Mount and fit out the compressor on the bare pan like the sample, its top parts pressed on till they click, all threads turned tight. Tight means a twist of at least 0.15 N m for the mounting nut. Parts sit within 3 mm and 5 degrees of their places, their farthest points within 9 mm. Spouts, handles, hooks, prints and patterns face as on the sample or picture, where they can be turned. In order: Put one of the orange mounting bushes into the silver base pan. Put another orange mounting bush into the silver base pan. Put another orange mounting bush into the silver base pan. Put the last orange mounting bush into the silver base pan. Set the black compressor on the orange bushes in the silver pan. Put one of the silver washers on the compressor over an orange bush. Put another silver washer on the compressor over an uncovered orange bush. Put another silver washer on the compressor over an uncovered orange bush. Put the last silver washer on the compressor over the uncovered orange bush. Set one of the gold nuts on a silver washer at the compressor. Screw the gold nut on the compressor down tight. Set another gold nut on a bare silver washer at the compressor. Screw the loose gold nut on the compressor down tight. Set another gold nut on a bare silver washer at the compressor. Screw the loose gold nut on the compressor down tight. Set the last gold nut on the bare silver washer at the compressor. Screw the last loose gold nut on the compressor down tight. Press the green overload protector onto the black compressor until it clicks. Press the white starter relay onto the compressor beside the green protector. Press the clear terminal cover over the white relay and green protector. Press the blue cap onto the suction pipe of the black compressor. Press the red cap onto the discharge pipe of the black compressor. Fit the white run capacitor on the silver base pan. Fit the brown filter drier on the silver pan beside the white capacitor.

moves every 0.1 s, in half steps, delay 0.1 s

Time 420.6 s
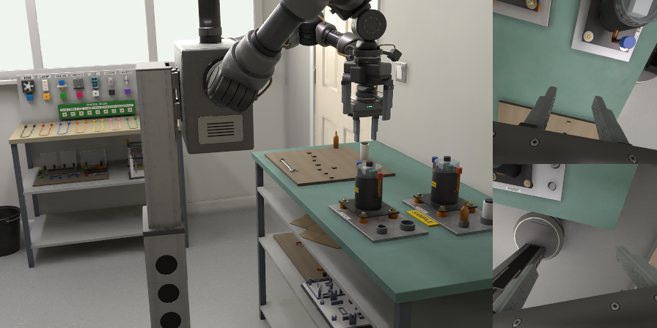C516 R574572592500600500564500423110e543486539 L598616715500600500405500469051e554524752

L498494610500486500500
L499494613500484500500
L499494613500484500500
L499494613502486501500
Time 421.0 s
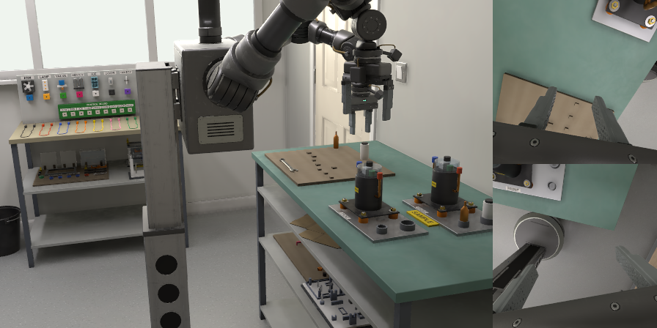C516 R573572592500600500564500423110e543486539 L598615738500600500409500459051e547524766

L500496607502486501500e472498540
L500496591500488500500e475498533
L500498572500490500500
L499498543
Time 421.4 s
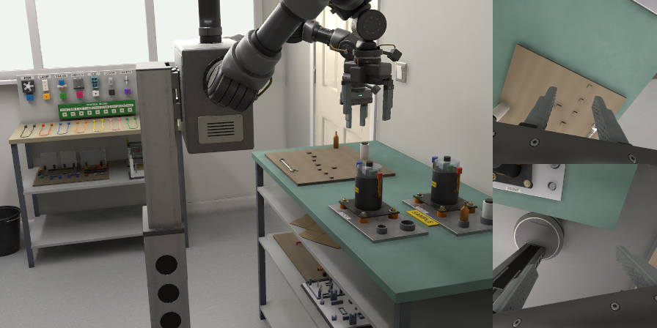C516 R573572592500600500564500423110e543486539 L598614757500600500412500452051e542524773

hold
hold
hold
hold
